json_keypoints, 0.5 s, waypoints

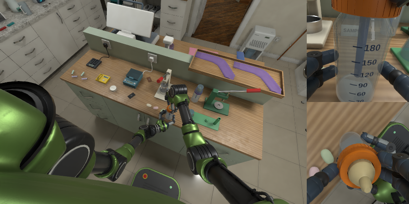R 575 75 133, -12 -10 -99, -74 -65 16, 48, tips 0 -33 145, 12 32 147, -12 33 146. L 565 75 48, 97 -18 -19, -18 -98 0, 50, tips 0 34 145, 12 -32 146, -12 -33 146. Base. Camera 98 25 948, 50 19 -85, 35 -94 0
{"right": {"points": [589.0, 87.9, 251.6, 599.6, 97.5, 127.8, 549.4, 53.4, 138.5], "thumb": [0.0, -32.5, 145.0], "index": [11.5, 31.9, 146.5], "middle": [-11.5, 32.5, 146.3]}, "left": {"points": [449.6, 96.5, 70.7, 559.2, 40.8, 47.9, 571.8, 109.7, 47.7], "thumb": [0.0, 34.5, 145.0], "index": [11.5, -32.5, 145.6], "middle": [-11.5, -32.9, 145.6]}, "base": [0.0, 0.0, 0.000]}

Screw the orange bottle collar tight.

{"right": {"points": [584.8, 91.2, 251.6, 596.8, 109.8, 126.9, 551.1, 43.6, 139.1], "thumb": [0.0, -40.2, 145.2], "index": [11.5, 40.2, 146.6], "middle": [-11.5, 40.7, 146.4]}, "left": {"points": [449.0, 96.0, 70.7, 560.0, 47.6, 47.9, 569.9, 102.1, 47.7], "thumb": [0.0, 0.6, 134.0], "index": [11.5, -4.4, 136.5], "middle": [-11.5, -3.1, 136.1]}, "base": [0.0, -0.1, 0.000]}
